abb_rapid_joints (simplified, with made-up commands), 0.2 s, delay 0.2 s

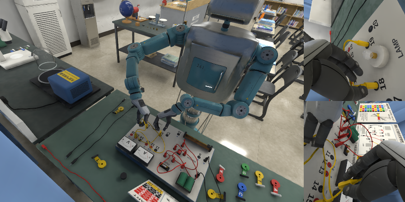R joints 64 46 -73 85 91 -39 -53, 562 -179 152, 32 4 -95, 26 96 13, 4, tips 13 35 125, 24 54 126, 7 53 125. L joints 43 4 -66 86 13 -60 -3, 481 -84 87, 40 16 -90, -41 91 -2, 19, tips 15 -30 124, 24 -64 125, 6 -64 125. Torso joints 379. Base. Camera 986 91 793, -65 -33 -68, -52 85 8
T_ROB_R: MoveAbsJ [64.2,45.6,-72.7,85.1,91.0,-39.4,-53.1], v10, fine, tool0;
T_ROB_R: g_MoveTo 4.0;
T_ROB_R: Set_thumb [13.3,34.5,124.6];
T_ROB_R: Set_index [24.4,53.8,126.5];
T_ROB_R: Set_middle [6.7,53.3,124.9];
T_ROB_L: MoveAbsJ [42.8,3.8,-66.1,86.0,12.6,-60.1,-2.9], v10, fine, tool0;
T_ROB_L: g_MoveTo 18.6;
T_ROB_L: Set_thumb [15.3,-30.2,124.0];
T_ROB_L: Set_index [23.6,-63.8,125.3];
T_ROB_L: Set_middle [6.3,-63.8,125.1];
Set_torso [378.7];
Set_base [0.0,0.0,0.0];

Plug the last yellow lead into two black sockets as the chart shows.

T_ROB_R: MoveAbsJ [59.9,35.0,-69.1,66.1,101.3,-39.5,-69.4], v400, fine, tool0;
T_ROB_R: g_MoveTo 0.0;
T_ROB_R: Set_thumb [16.3,47.1,121.1];
T_ROB_R: Set_index [22.6,44.7,123.4];
T_ROB_R: Set_middle [5.8,48.3,122.9];
T_ROB_L: MoveAbsJ [48.0,4.9,-62.8,93.9,19.4,-69.3,-6.2], v200, fine, tool0;
T_ROB_L: g_MoveTo 18.3;
T_ROB_L: Set_thumb [15.3,-29.6,124.5];
T_ROB_L: Set_index [23.6,-63.7,125.2];
T_ROB_L: Set_middle [6.3,-63.3,125.3];
Set_base [-0.1,-0.1,0.0];
